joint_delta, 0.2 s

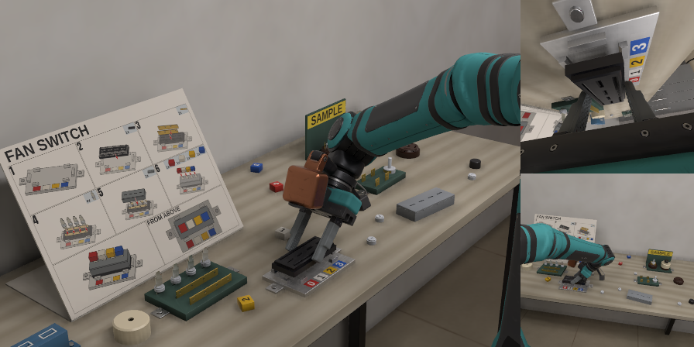R joints 33 -7 126 38 84 -128, 479 -113 39, 10 67 -74, -99 14 0, 49. Camera -122 951 715, 50 -77 -39, -84 -54 -3

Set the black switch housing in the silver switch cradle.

R500503502501496497490
